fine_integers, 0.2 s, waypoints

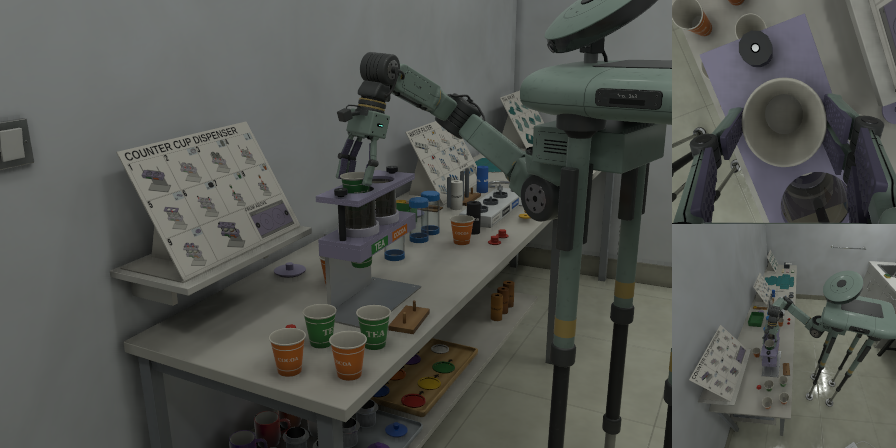R 527 340 334, 4 31 -95, 100 -10 1, 68. Base. Camera -552 1386 682, 71 -64 -29, -68 -73 -4
52675,34042,33357,-21561,-19547,-3535,6826,0,0,0

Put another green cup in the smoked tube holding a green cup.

52615,34066,32660,-21463,-19646,-3518,6796,15,1,-5
